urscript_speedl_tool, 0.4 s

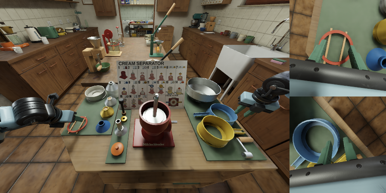R 502 397 315, 10 98 15, 86 -1 -50, 28. L -370 430 296, -1 89 46, 100 0 2, 56. Base. Head 0 42. Camera 1288, 0 67 74, 100 0 0

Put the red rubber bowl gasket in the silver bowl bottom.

speedl(in_tool([0.000, 0.000, 0.000, 0.00, 0.00, 0.00]), a=5) # right
rq_move(189) # right
speedl(in_tool([-0.024, 0.000, 0.047, 0.00, 0.00, 0.00]), a=5) # left
rq_move(126) # left
set_base([0.000, 0.000, 0.000])
set_head([0.00, 0.00])
